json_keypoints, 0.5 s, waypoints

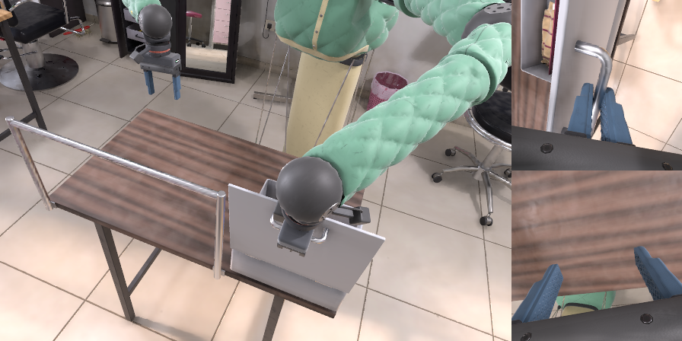R 677 -179 1012, 7 13 -99, 29 -95 -11, 80. L 923 446 1105, -35 -10 -93, 89 26 -36, 10. Camera 1330 587 1653, -62 -38 -69, -60 80 10
{"right": {"points": [668.5, -194.9, 1131.0, 662.8, -131.5, 1017.8, 691.8, -226.1, 1007.1]}, "left": {"points": [964.8, 458.3, 1216.9, 936.4, 449.8, 1099.6, 909.4, 442.0, 1110.6]}}

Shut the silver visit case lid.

{"left": {"points": [921.7, 446.1, 1227.8, 897.8, 438.6, 1109.5, 871.6, 430.9, 1118.8]}}
